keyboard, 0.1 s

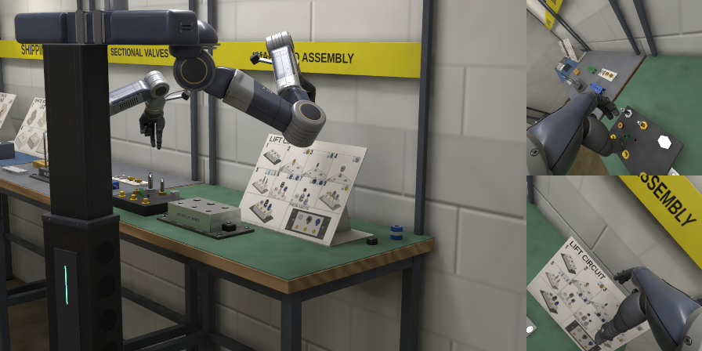R 95 225 2172, 0 100 0, 54 0 84, 96, tips 15 -12 123, 24 105 124, 6 106 125, -10 40 66, -21 39 60. L -358 352 2488, 1 100 -1, 30 -1 -96, 42, tips 15 -17 125, 24 -74 126, 6 -75 125, -10 -40 66, -22 -39 60. Base. Camera 571, 0 18 98, 100 0 0

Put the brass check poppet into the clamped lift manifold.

L> a13 f20 w8 q9 x6 thumb 0 3 0 middle 0 3 0
